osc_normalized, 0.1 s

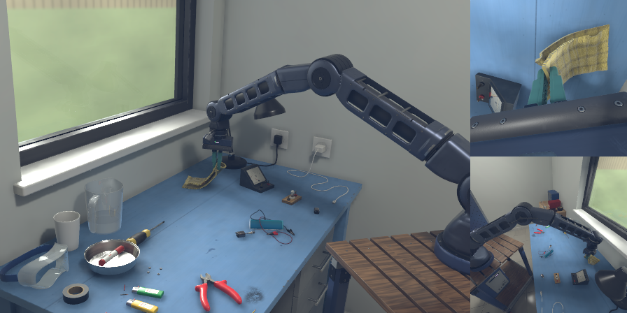R 947 423 843, 0 0 -100, 44 90 0, 6. Camera -777 944 1506, 89 -31 -32, -31 -95 6

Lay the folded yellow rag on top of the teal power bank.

[0.008, 0.022, 0.112, 0.000, 0.000, 0.000, 0.91]
